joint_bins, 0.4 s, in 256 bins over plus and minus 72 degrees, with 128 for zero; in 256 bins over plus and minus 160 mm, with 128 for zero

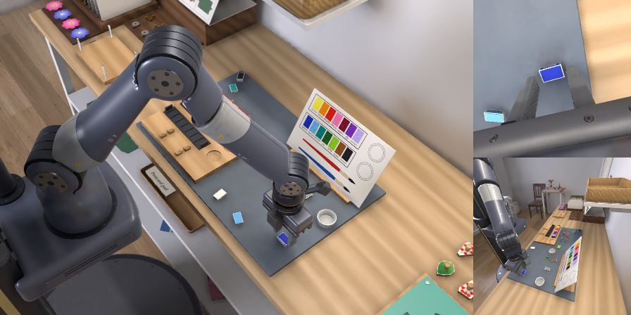R joints 41 49 88 0 43 -43, 413 -304 41, 1 0 -100, 4 -100 0, 38. Torso joints 512. Base. Camera -35 -754 1056, 37 53 -76, 81 -59 -1

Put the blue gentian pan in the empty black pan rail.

128 131 128 128 125 128 88 128 128 128 128
